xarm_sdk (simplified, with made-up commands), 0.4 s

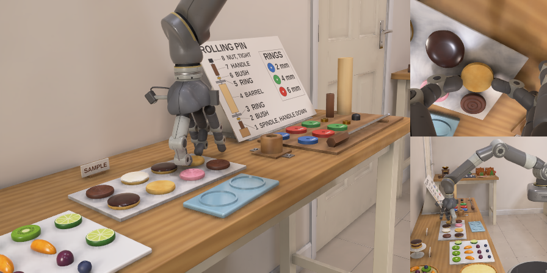R 691 238 22, 0 0 -100, 62 -79 0, 45, tips 0 -37 159, 30 106 171, 0 31 160, -30 106 171. Camera -96 658 292, 84 -48 -24, -51 -86 -6
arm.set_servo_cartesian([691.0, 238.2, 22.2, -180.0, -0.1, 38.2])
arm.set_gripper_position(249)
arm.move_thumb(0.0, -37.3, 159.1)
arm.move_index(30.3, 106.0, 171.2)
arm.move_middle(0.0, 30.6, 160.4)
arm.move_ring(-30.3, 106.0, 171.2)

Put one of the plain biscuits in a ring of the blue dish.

arm.set_servo_cartesian([670.2, 235.6, 70.2, -179.8, 0.2, 28.1])
arm.set_gripper_position(164)
arm.move_thumb(0.0, -33.4, 157.4)
arm.move_index(30.3, 100.6, 173.2)
arm.move_middle(0.0, 24.8, 158.1)
arm.move_ring(-30.3, 100.6, 173.2)
